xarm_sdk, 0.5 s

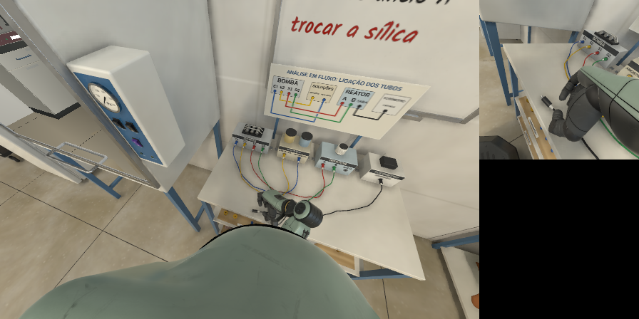R 394 20 24, -17 23 -96, 80 60 0, 13, tips 22 34 129, 23 79 130, 8 52 90, -13 48 79. Base. Camera 101 26 756, 58 21 -79, 34 -94 0
arm.set_servo_cartesian([393.9, 19.6, 23.9, 179.9, -16.7, 126.8])
arm.set_gripper_position(94)
arm.move_thumb(21.9, 33.8, 128.6)
arm.move_index(23.4, 78.8, 130.2)
arm.move_middle(8.3, 52.5, 89.6)
arm.move_ring(-13.4, 48.1, 79.3)
base.move(0.0, 0.0, 0.0)

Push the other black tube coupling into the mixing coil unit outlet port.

arm.set_servo_cartesian([389.1, 36.2, 16.7, 179.9, -17.4, 126.3])
arm.set_gripper_position(93)
arm.move_thumb(22.0, 33.7, 128.6)
arm.move_middle(8.3, 52.8, 89.0)
arm.move_ring(-13.4, 48.0, 79.3)
base.move(0.1, 0.0, 0.0)
